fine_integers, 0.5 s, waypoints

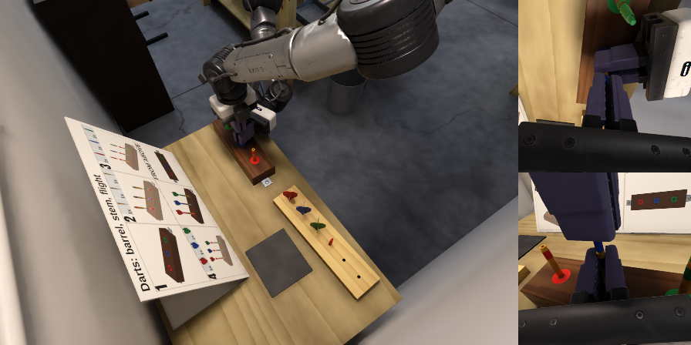R 520 121 69, 92 39 0, 39 -92 -1, 7. L 520 122 121, 0 0 -100, -100 -6 0, 5. Camera 687 592 702, -21 -47 -86, -86 50 -6
51974,12110,6916,-19922,-4042,-19995,691,52033,12205,12106,22885,-21475,-24,475

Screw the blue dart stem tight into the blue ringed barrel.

51908,12194,6886,-19924,-4108,-19934,24,52013,12063,12106,6897,-30632,-27,0
